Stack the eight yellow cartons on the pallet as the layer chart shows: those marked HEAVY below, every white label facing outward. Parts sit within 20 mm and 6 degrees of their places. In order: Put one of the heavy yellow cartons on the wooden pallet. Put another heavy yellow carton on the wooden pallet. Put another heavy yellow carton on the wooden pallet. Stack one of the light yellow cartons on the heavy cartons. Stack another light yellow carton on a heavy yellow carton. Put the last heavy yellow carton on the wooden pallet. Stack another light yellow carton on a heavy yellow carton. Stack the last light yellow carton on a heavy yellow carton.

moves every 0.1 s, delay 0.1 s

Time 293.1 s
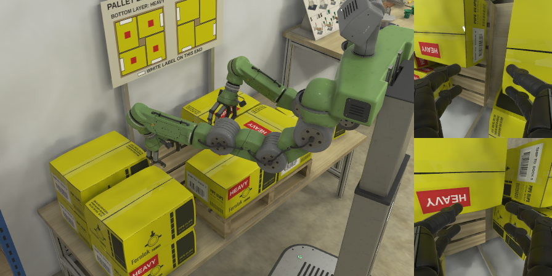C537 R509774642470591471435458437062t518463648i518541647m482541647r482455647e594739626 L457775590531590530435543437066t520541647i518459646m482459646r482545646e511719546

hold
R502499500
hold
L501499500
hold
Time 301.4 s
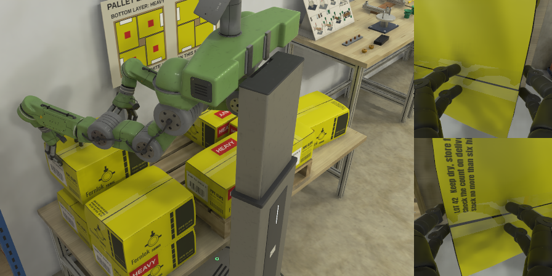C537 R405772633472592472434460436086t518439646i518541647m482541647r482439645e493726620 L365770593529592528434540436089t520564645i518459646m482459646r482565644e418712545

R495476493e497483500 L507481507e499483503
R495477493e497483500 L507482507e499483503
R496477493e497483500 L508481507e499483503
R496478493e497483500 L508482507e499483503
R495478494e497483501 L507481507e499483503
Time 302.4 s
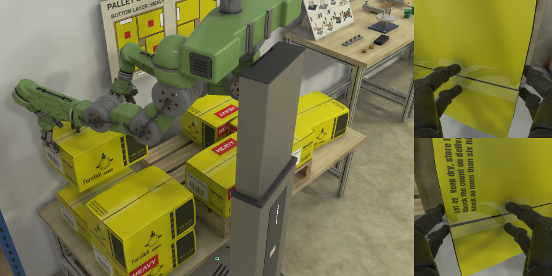C537 R405755633472592472434460436086t518439646i518541647m482541647r482439645e493709620 L365754593529592528434540436089t520564645i518459646m482459646r482565644e418696545

R496477493e497483500 L507482507e499483502
R495480493e497484500 L507484507e499484502
R495485493e497487500 L507489507e500487502
hold
Re497497500 Le500497502
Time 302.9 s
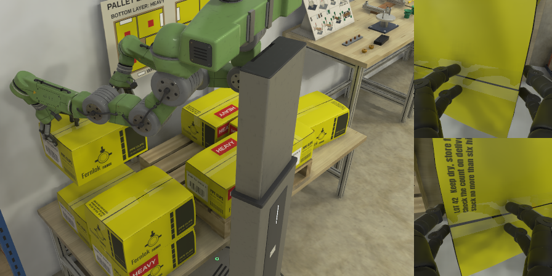C537 R405749633472592472435460436086t518439646i518541647m482541647r482439645e493703620 L365747593529592528434540436089t520564645i518459646m482459646r482565644e418689545

hold
hold
hold
B499498497
B496493488
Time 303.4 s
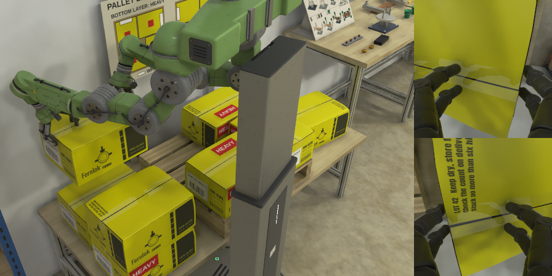C537 R405749633472592472434460436086t518439646i518541647m482541647r482439645e494703620 L365748593529592528434540436089t520564645i518459646m482459646r482565644e419689546

B492484474
R498492496 B487475458
B482466445
B478460435
B475456428
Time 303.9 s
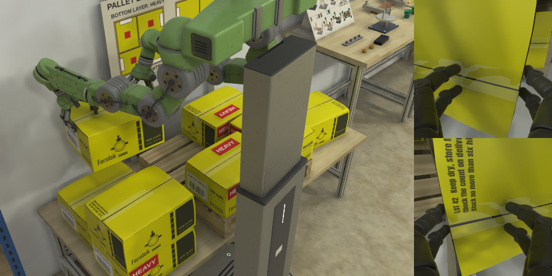C537 R433749658468592477425460447085t518439646i518541647m482541647r482439645e519703631 L386748625534591523425540447089t520564645i518459646m482459646r482565644e433689569

B474455424
B474455423
B475456426
B477460432
B480465441
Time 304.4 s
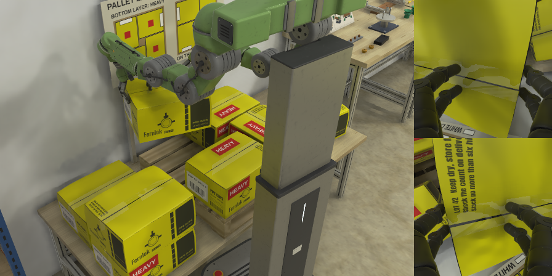C537 R489749689463592486414460468086t518439646i518541647m482541647r482439645e564703640 L436747669538592513414540469089t520564645i518459646m482459646r482565644e464689603

B484472453
B489480468
B495490483
B501496490
B508495485
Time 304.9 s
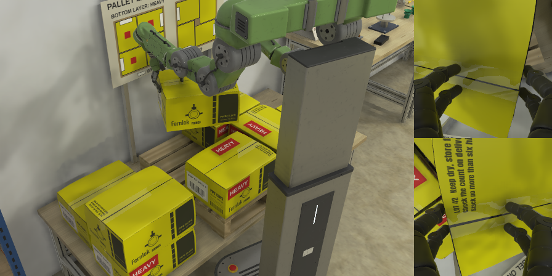C537 R513748697461592490411460478086t518439646i518541647m482541647r482439645e582703641 L458747683539592509411540479089t520564645i518459646m482459646r482565644e479689615

B516488471
B524481456
B531475443
B535471433
B538468427
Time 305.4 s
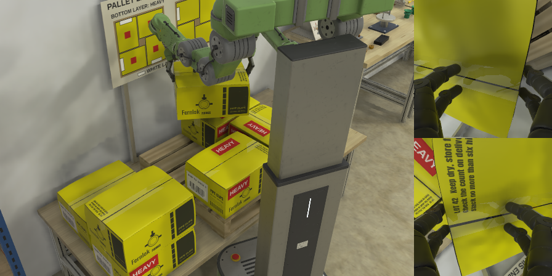C537 R538749721460592497408460493086t518439646i518541647m482541647r482439645e597703654 L481748716540592502409540493089t520564645i518459646m482459646r482565644e492689645

B539466423
B539467424
B537469428
B533472435
B528476444
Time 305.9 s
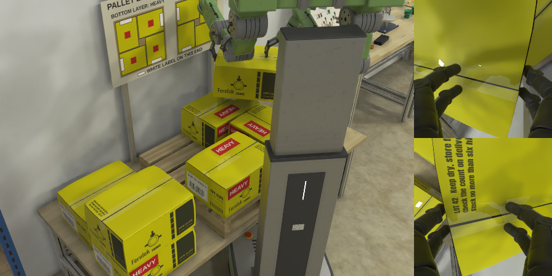C537 R587749749461592507410460517086t518439646i518541647m482541647r482439645e626703668 L531748759539592492410540517089t520564645i518459646m482459646r482565644e522689687

B522482457
B515489471
B507495487
hold
hold
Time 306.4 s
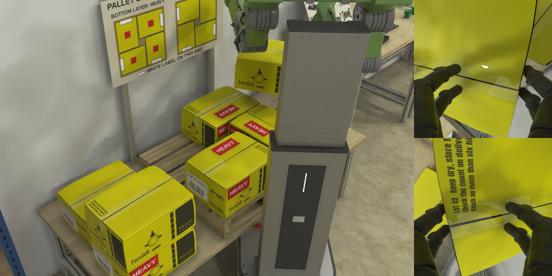C537 R606749755461592511412460525086t518439646i518541647m482541647r482439645e637703671 L551748770538592488412540526089t520564645i518459646m482459646r482565644e535689699

L506497495
hold
hold
hold
hold
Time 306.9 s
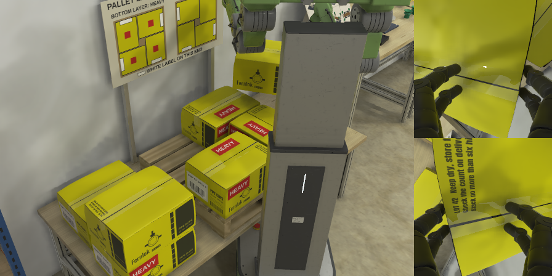C537 R605749755462592510412460525086t518439646i518541647m482541647r482439645e637703671 L550748770538592488412540525089t520564645i518459646m482459646r482565644e535689700

hold
hold
hold
R482497489502504503500 L502501491500503497500
R473501477501508503500 L495504486500507498500
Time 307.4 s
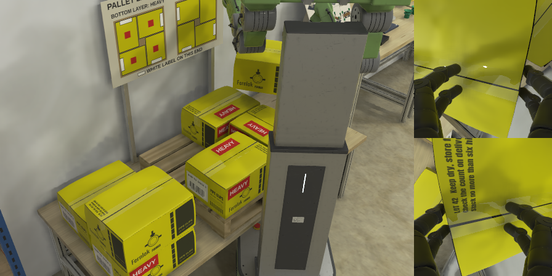C537 R603749753462592511412460526086t518439646i518541647m482541647r482439645e637703670 L549748769539591488413540527089t520564645i518459646m482459646r482565644e535690699

R464504465501511503500 L489507480500510498500
R460503461502512503500 L486508478500511497500
R456504458502513503500 L484510475499512497500
R454505457502514504500 L483511474499513498500
R454505458502514504500 L484511474499514498500
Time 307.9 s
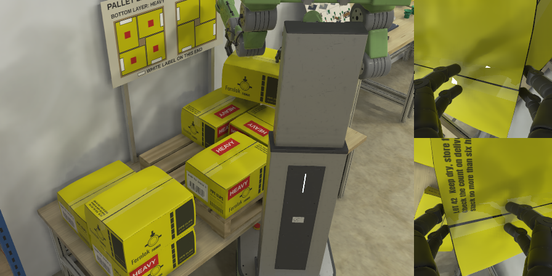C537 R587755733466592519419461544086t518438646i518541647m482541647r482438645e635710649 L537753759535591481420540544089t520565645i518459646m482459646r482565644e530693695

R455505460502513504500 L485512475499514498500
R454504461502513504500 L485512474499513498500
R455504462502514504500 L486513473499513498500
R457503465502513504500 L487513473499512498500e496506491
R461504470502511504500e498504494 L490514476498511498500e497504493
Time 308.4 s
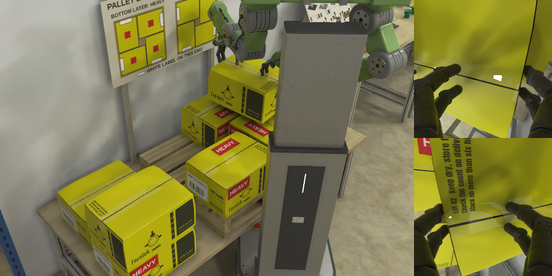C537 R568762711471592527431461561087t518438646i518541647m482541647r482438645e636712636 L526759748530592474432540561089t520565645i518459646m482459646r482565644e527697690

R470507480502508504500 L494518480498508499500e498505496
R479511490502505504500 L499522485498505499500e499507497
R486509499502503504500e497504502 L503520490e500508499
R491505504 L506516493
R493498505 L507510494
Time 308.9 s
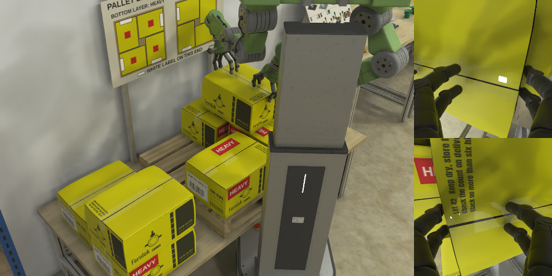C537 R561770704473592528436461566086t518438646i518541647m482541647r482438645e636715634 L522768744528592471437540566089t520565645i518459646m482459646r482565644e527701689

hold
R494497504503501503500 L507503492
hold
hold
R503500494 L497506503
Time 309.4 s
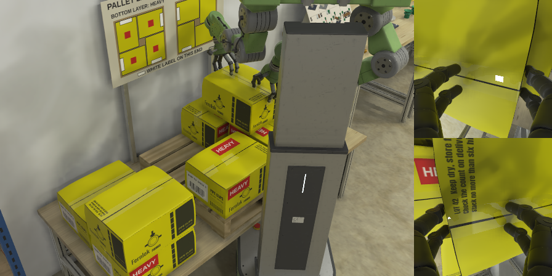C537 R561770704473592528436461566084t518440646i518541647m482541647r482440645e636715635 L522769745527592471437540567089t520565645i518459646m482459646r482565644e527701688

R511503485 L488509512
R510504486 L486502514
L489492510
R500501500 L493473506
R497502502 L497460502
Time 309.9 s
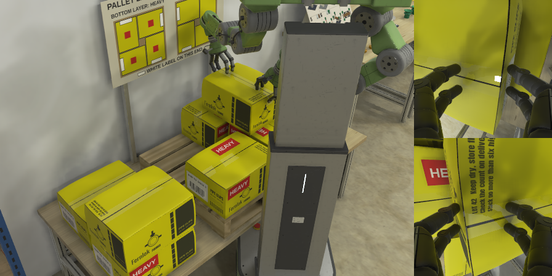C537 R565772700471591530437458565066t518459648i518541646m482541647r482455647e641716630 L516766750529591469437542566066t519542647i518459646m482459646r482545646e522695697

R493502507 L500469499
R488501512 L502487497
R483501518 L502497497
R481501521 L502499499
R480502522 L501499499
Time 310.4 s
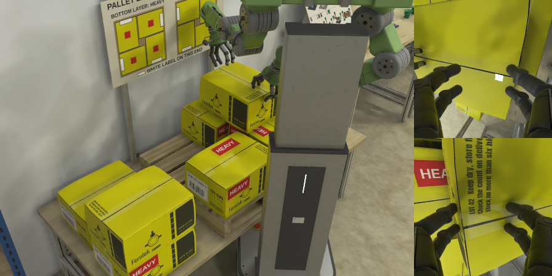C537 R559772705471591530437458565070t518456647i518542646m482542647r482454647e635716636 L517758749529591470437542566066t519542647i518459646m482459646r482545646e522691696

R481501521i500498501m500499500 L501498498
R484501517m500498500 L501498497
R486501514i500496501m500497500r500502500 L502498497
R488501512i500495500m500498500 L502498498
R492500509
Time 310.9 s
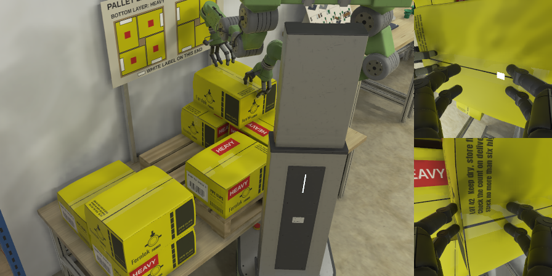C537 R551772713471591530437458566070t518456648i518542647m482541646r482454647e627715643 L518758749529591470437542566066t519542647i518459646m482459646r482545646e523691695

R499494502
R504487496i500499499m500501500
R504475495m500501500 L501496499
R503467496 L501492498
R501462498i500501500 L502490497
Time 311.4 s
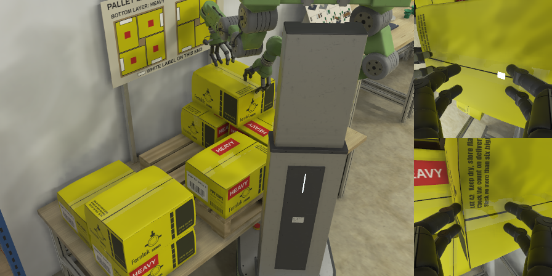C537 R552764713471591531437458565063t518461648i518540646m482541646r482455647e628713642 L517756749529591470437542566066t519542647i518459646m482459646r482545646e523690695

R501465498 L501491498
R501477499
L501497499
hold
hold
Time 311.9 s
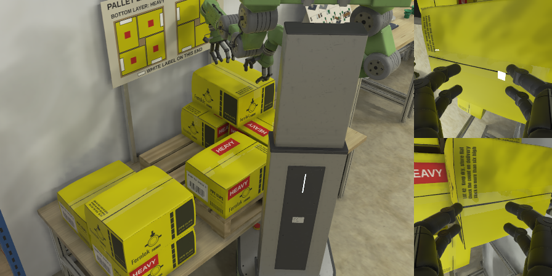C537 R552754713471591531437458566062t518463648i518541646m482541646r482455647e627710643 L517754749529591470437542566066t519542647i518459646m482459646r482545646e523689694

hold
L501499498
L502499498
R502498498 L502499497
hold
hold
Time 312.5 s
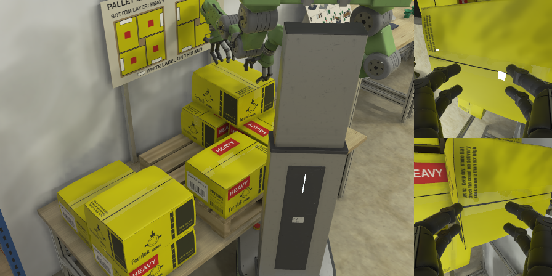C537 R552754713471591531437458566062t518463648i518541646m482541646r482455647e627710642 L518754748529591469437542566066t519542647i518459646m482459646r482545646e523689694

R501500499
hold
B499501503
B496505512
B490510526
B484516541
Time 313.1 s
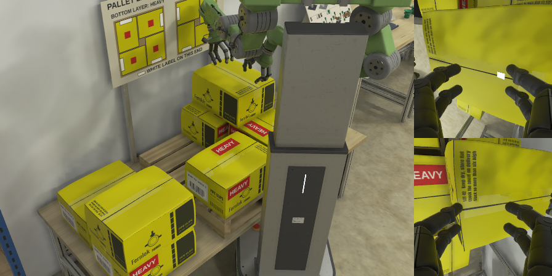C537 R548754710469591529435458564062t518463648i518541646m482541646r482455647e624710642 L512754745530591470435542563066t519542647i518459646m482459646r482545646e519689690

B479520554
B475524565
B472527572
B470528576
B470528576
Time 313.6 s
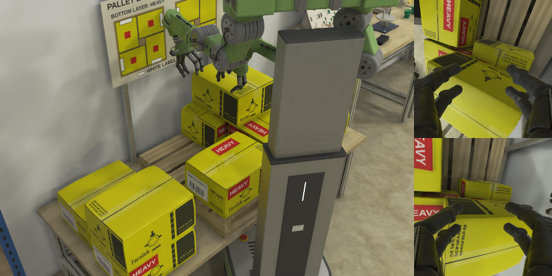C537 R513754683464591522422458547062t518463648i518541646m482541646r482455647e604710635 L470754709536591478422542547066t519542647i518459646m482459646r482545646e490689658

B471526574
B474524568
B478521558
B482518547
B488513533
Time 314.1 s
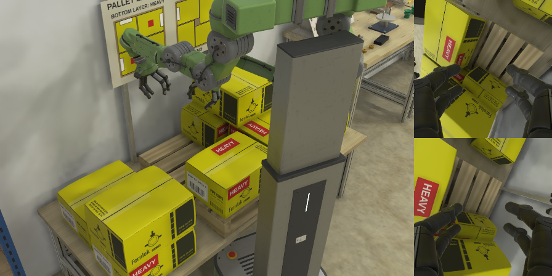C537 R487754651460591513414458528062t518463648i518541646m482541646r482455647e587710625 L440754666540591487414542528066t519542647i518459646m482459646r482545646e471689621

B494507518
B498504509
B500507514
B500514528
B499522544
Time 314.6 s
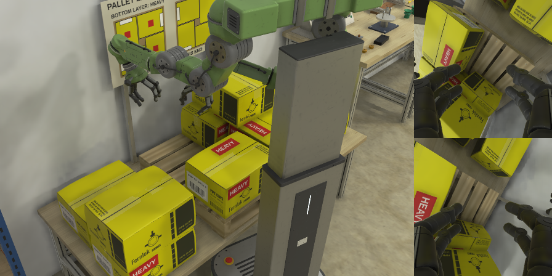C537 R480754643459590510412457522062t518463648i518541646m482541646r482455647e580710623 L432754655540591489412542522066t519542647i518459646m482459646r482545646e465689611

B498529556
B498534566
B498538573
B497539576
B497539576
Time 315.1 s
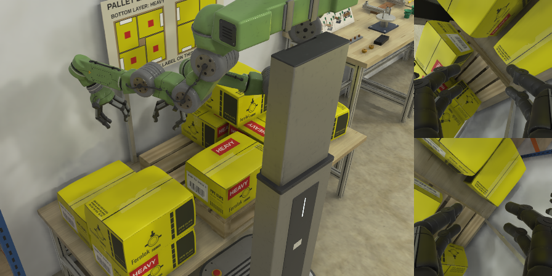C537 R452754608458591500409458501062t518463648i518541646m482541646r482455647e555710614 L402755608542591500409542501066t519542647i518459646m482459646r482545646e446689575

B497537573
B498534567
B498529558
B499523547
B499516533
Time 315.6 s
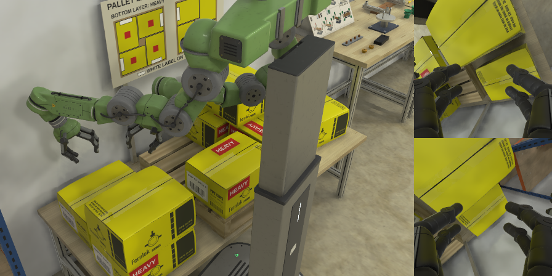C537 R435754572459591491411458480062t518463648i518541646m482541646r482455647e534710600 L387754560541591510412542480066t519542647i518459646m482459646r482545646e437689538

B500509517
hold
hold
hold
hold
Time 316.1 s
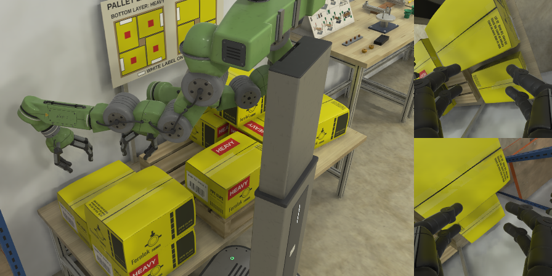C537 R434754568459591489412458478062t518463648i518541646m482541646r482455647e532710598 L386754555541591510412542477066t519542647i518459646m482459646r482545646e436689533

hold
hold
hold
hold
hold
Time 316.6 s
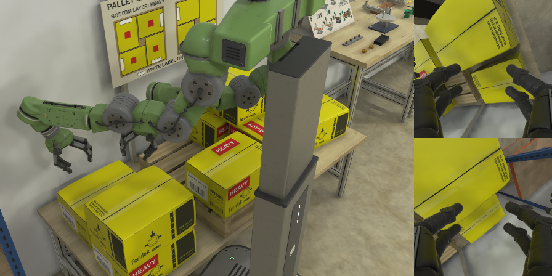C537 R433754567459591490412458478062t518463648i518541646m482541646r482455647e532710598 L386754554541591510412542478066t519542647i518459646m482459646r482545646e436689533

R512505506500495500500e510498504 L507505495500495500500
R521512509500491500500 L512512487500491500500
R529518512500487500500 L517518480500487500500
R532521514500485500500 L521520477500485500500
R534522515500484500500 L524521473500484500500
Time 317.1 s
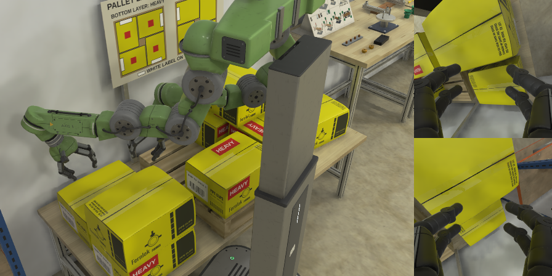C537 R444761572461591483417458463062t518463648i518541646m482541646r482455647e542712602 L391761548538591517417542463066t519542647i518459646m482459646r482545646e444695527

R533523516500484500500 L526522471500483500500
R530522515500484500500 L527522469500484500500
R527521514500484500500 L527521469500485500500
R523518512500486500500 L525518472500487500500
R519515509500489500500 L522515477500489500500
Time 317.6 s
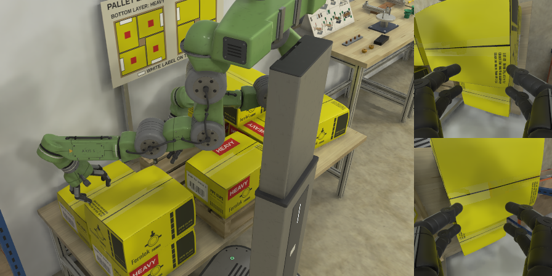C537 R458772579467591473431458442062t518463648i518541646m482541646r482455647e555714605 L404772533532591527430542442066t519542647i518459646m482459646r482545646e461705519

R511508505500494500500 L514508487
L506502496500498499500
R501500501
L500500500
hold
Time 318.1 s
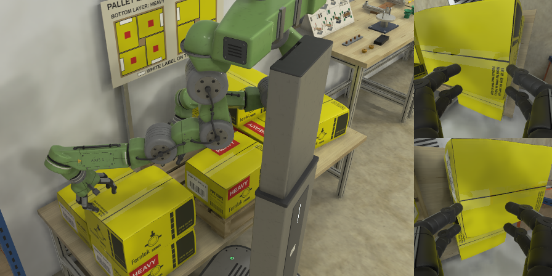C537 R461774580469591471434458438062t518463648i518541646m482541646r482455647e557715605 L407774529531591529434543438066t519542647i518459646m482459646r482545646e464706517

R501499500
hold
hold
L501499500
R500500500
hold
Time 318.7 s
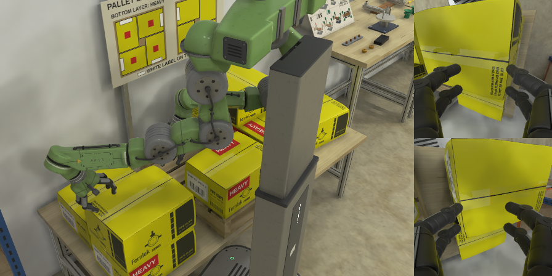C537 R461774580469591471434458438062t518463648i518541646m482541646r482455647e557715605 L407774529531591529434543438066t519542647i518459646m482459646r482545646e464706517

hold
hold
R502512499500499500500 L503512498499499501500
R502525498 L504525497
R502534498500499500500 L505534497500499500500
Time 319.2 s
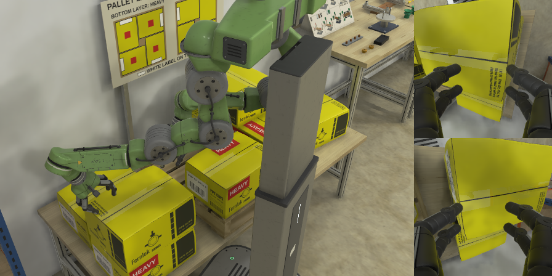C537 R461779579470591471434458437062t518463648i518541646m482541646r482455647e556716605 L408779529530591529434542437066t519542647i518459646m482459646r482545646e465709517

R501535499500499500500 L503535497500499500500
R502534499 L503534497
R502531500500499501500 L502530498500499501500
R502525500 L501524500
R501520499 L503519501
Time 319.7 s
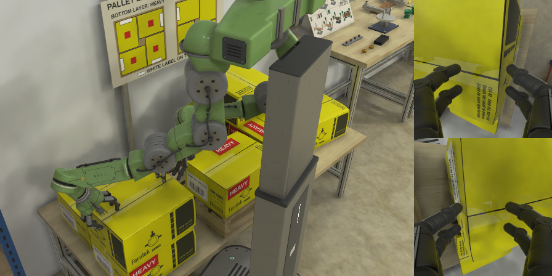C537 R461796579470591470435458436062t518463648i518541646m482541646r482455647e554721605 L408796528531590530435543437066t519542647i518459646m482459646r482545646e462715516

R495512494 L508511506
R489505488 L515505513
R483497483 L519498518
R480494481 L522496520500500500500
R483494484 L518498515
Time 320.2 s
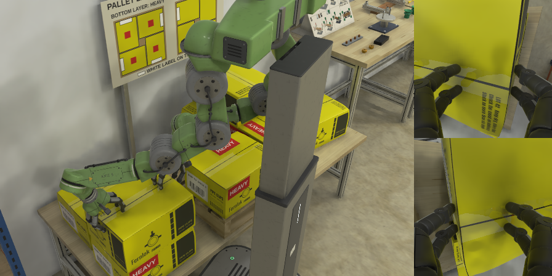C537 R457799574472592472435461435078t518447647i518541646m482541646r482446646e548722604 L413798533528592528434540436084t520560646i518459646m482459646r482560645e469717519

L512501510
hold
hold
R492490493 L510495506
R492483494 L509488507
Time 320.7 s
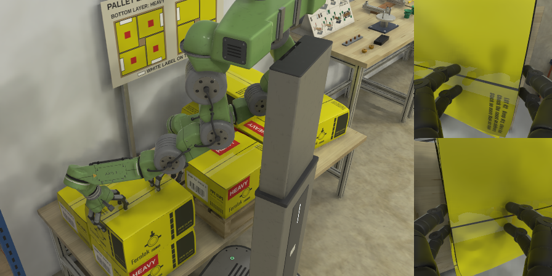C537 R456798573474593473435462435083t518441646i518541646m482541646r482440645e546721604 L414797534528592528434539436088t520564645i518459646m482459646r482564644e471717519

R491474499 L509480511
R491465505 L509474517
R492460514 L509471526
R492458523 L509469534
R491457529 L509468540
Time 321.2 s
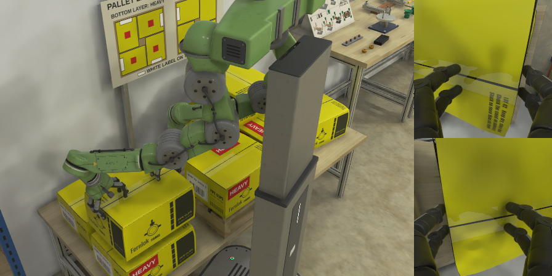C537 R456786581472592472435461435085t518440646i518541646m482541646r482438645e550718604 L415783541528592527434539436088t520564645i518459646m482459646r482563644e474712521

R491457531498501503500 L508467543
R491458531 L507468543
R492459530 L508468542
R493462527 L508471538
R493468521 L508476533
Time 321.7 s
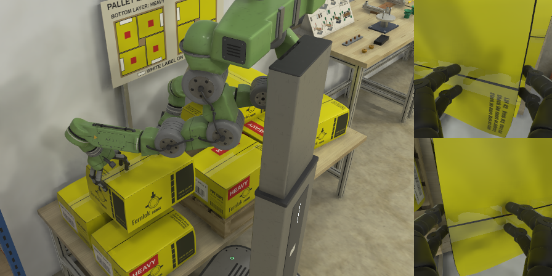C537 R455769599472592472435461436087t518438646i518541646m482541646r482437645e549713605 L415767559528592527434539436088t520564645i518459646m482459646r482564644e473705526

R493478510 L507485522
R493487501
hold
R493492494 L507499506
L507499506
